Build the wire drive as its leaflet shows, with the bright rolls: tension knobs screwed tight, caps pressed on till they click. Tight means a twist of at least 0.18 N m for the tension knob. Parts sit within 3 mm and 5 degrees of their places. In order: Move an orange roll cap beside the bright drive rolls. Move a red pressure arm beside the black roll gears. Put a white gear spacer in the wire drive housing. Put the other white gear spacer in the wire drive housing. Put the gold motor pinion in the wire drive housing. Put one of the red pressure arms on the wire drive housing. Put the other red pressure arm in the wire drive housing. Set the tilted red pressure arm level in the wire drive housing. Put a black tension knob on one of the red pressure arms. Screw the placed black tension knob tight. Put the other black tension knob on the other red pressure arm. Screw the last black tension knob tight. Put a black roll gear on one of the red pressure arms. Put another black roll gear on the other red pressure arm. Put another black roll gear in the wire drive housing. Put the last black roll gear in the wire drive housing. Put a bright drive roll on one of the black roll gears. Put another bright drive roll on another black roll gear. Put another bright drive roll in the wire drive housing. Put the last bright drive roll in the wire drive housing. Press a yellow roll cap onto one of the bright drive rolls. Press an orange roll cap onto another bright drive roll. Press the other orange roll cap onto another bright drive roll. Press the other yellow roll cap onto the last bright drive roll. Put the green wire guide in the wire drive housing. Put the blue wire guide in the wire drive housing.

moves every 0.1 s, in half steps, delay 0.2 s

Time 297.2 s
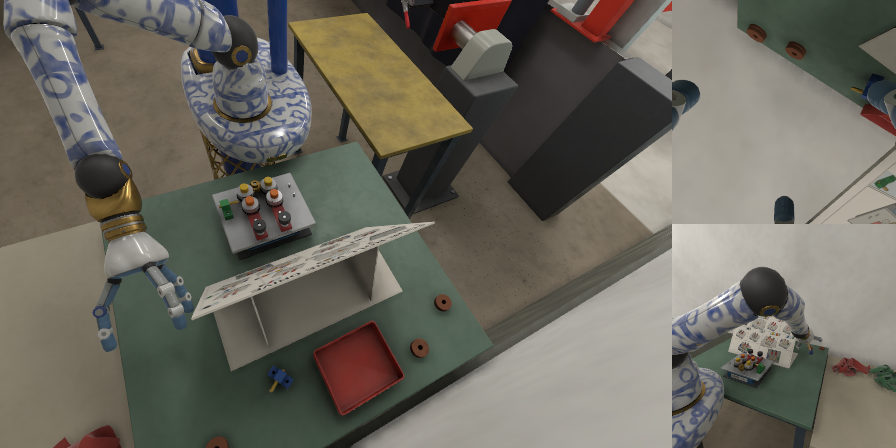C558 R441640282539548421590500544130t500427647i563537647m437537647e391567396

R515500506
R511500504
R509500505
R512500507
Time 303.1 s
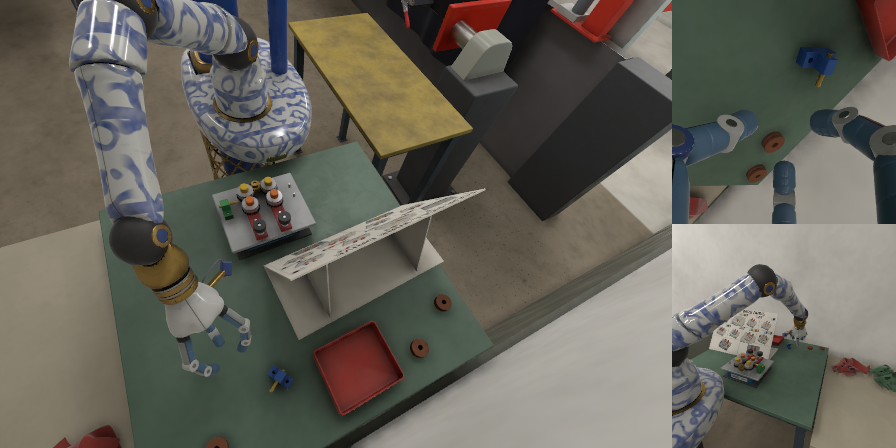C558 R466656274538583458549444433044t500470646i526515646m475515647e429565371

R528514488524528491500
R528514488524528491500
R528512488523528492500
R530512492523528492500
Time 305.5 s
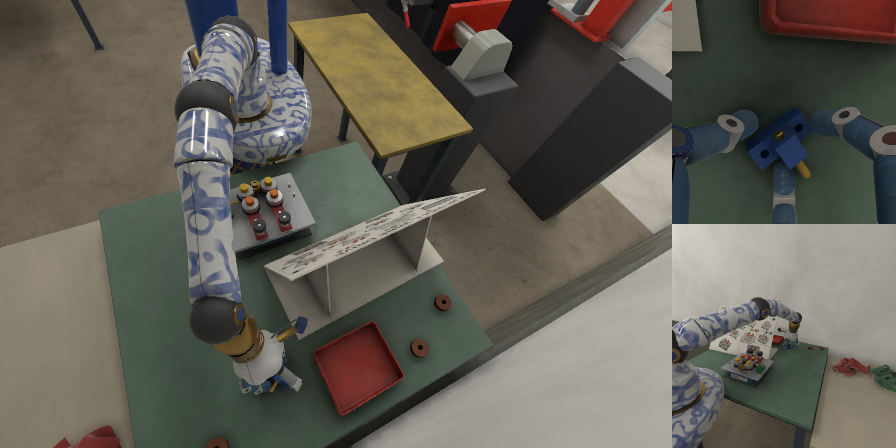C558 R490677267535591480495480402044t500470646i526515646m475515647e456593356

Rt500508500i493496500m507495500
Rt500512500i490494500m510494500
Rt500512500i490494500m511494500
Rt500501499i498499499m503499499
Rt500504498i494497497m507496496
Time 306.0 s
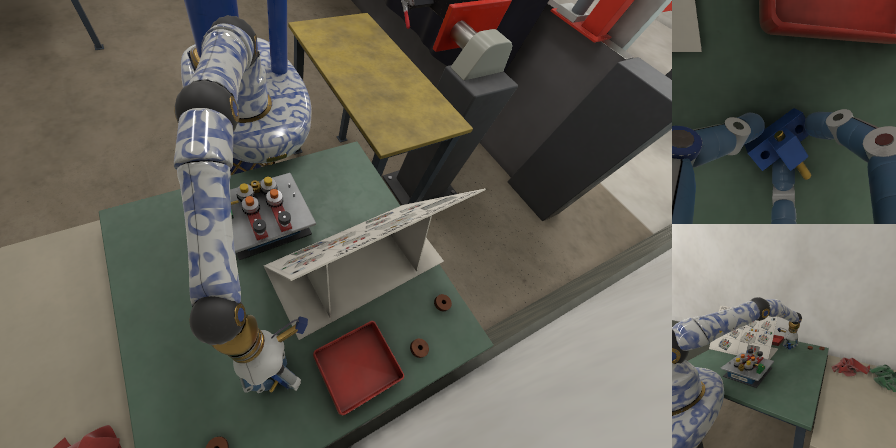C558 R490677267535591480495480402031t500477647i521512647m480511647e456593356

Ri495497497m507495496
Rt500505498m505496497
Rm504496498
Rt500503499i500499500m502497499
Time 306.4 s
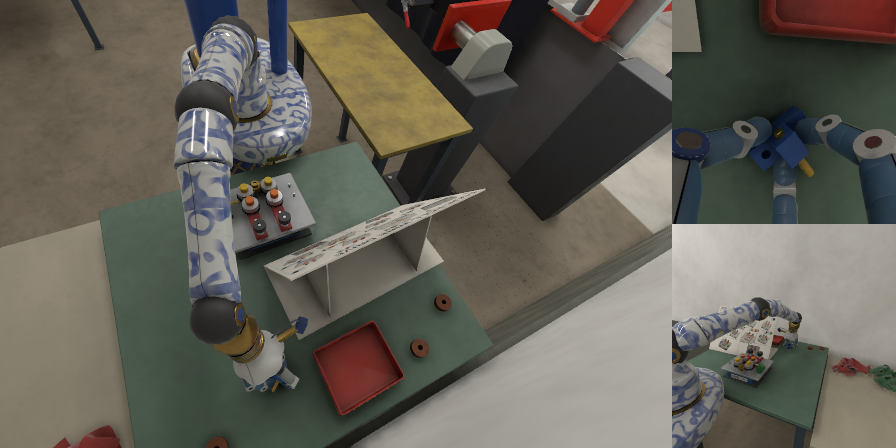C558 R490677267535591480495480402020t500481646i515509645m485510646e456593356

hold
R500498500m502496499
R500488500
R495474501
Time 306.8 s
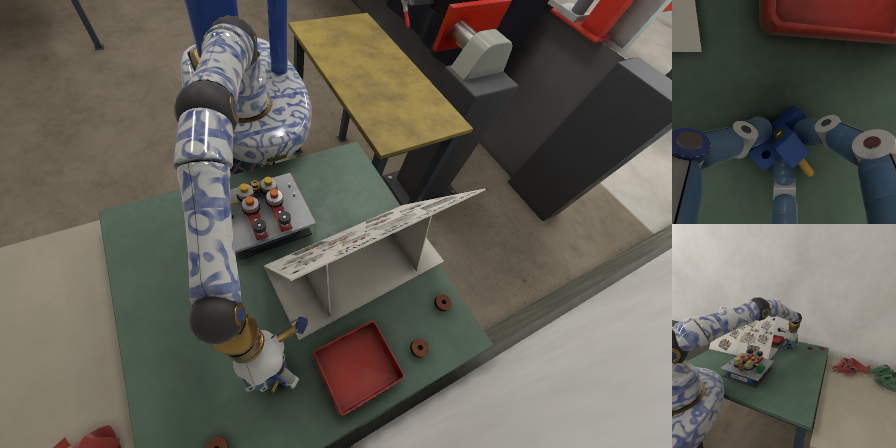C558 R490677267535591480495480402020t500481646i515508645m485510646e456593356

R476460509
R454452519
R429454535
R410460547t500504498i498499499m503495498
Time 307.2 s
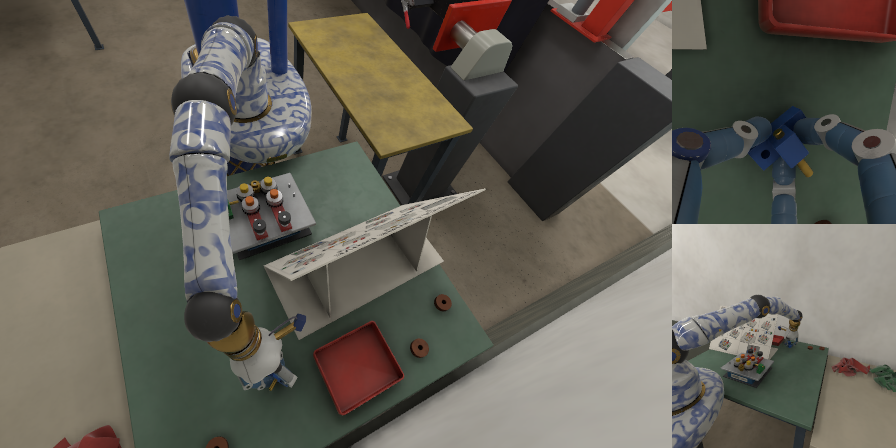C558 R487671268535591479495480402020t500481646i515508645m484509646e452585358

R406468561t500505498i497498499m504495498
R412474571502500501500m505494497
R420480578
R427486582
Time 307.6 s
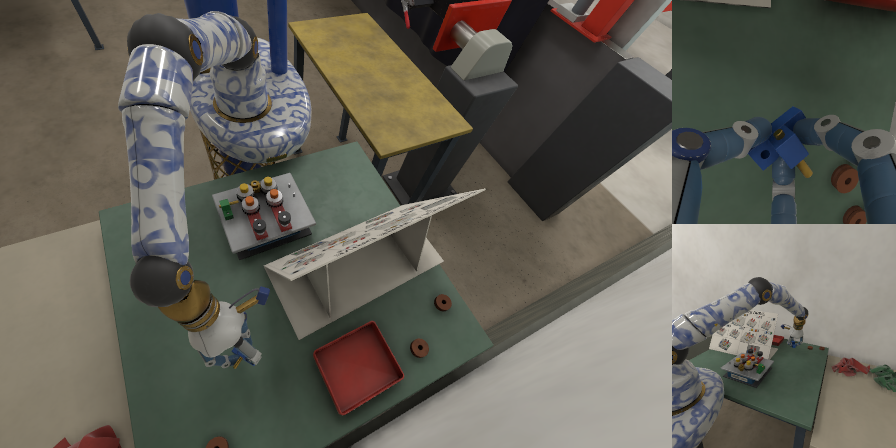C558 R469663279535591478495479402020t500481646i514508645m484509646e439567367

R431492587
R433496591
R437502593
R438508594
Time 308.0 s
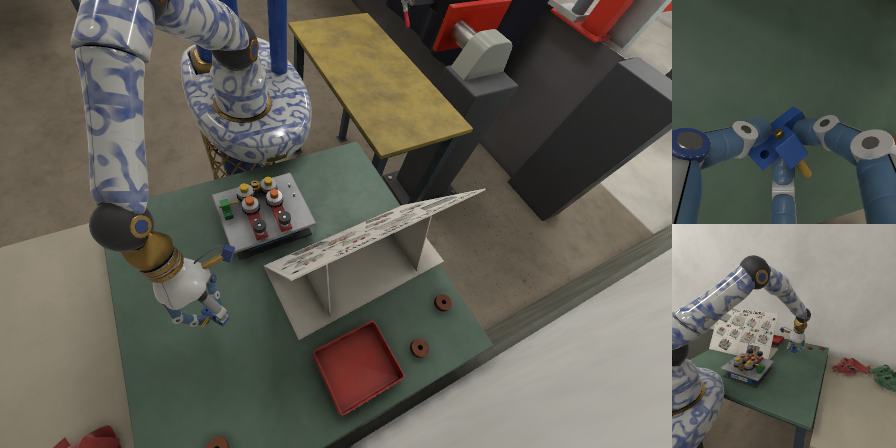C558 R455660294535591478495479402019t500481646i514508645m484509646e432557377

R443516594
R450522594
R461532579
R474540561
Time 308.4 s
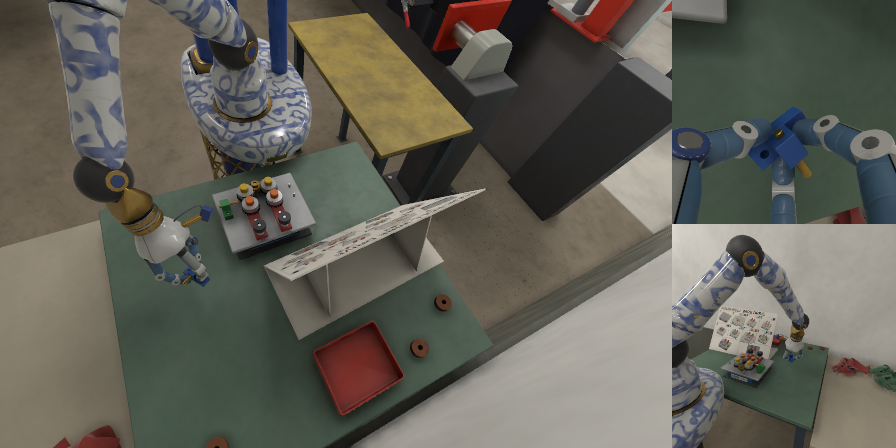C558 R441662317535591478495478403019t500481646i514508645m484508646e421547391

R486536536i499499499m503495498
R494528515t500504499i500499500m503496499
R500526504
R500526500
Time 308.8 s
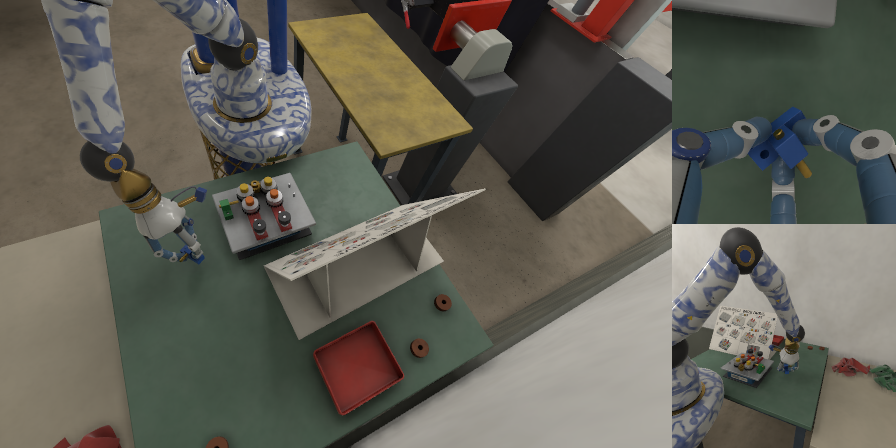C558 R436669328535591478495479402020t500481646i514508645m484508646e416548393

R500522500502500501500
R500520500
R500514500
R500508500t500503499m502497499
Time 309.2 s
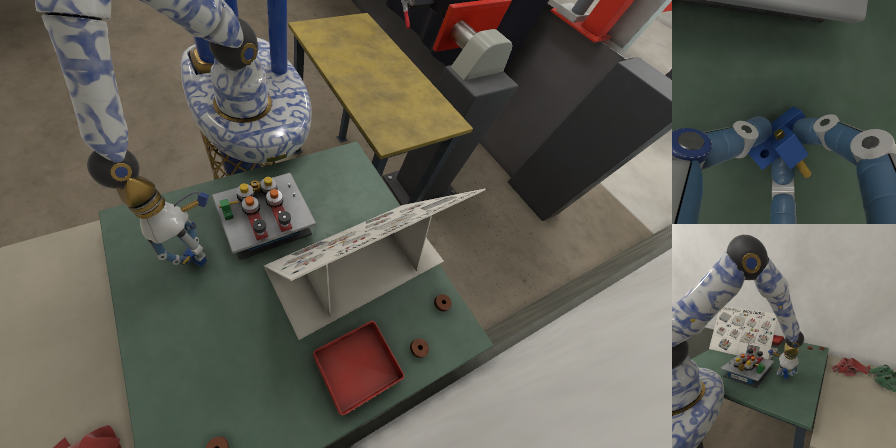C558 R436674328535591479495480402020t500481646i515508645m484509647e415551391

R500504500t500501500m501499500
Rt500499500i500501500m499500500
Rt500499500i501501500m499501500
R500504500500500500500t500498500i502501501m498501500
Rt500497500i503502501m497501500
Rt500494500i506504501m494503500
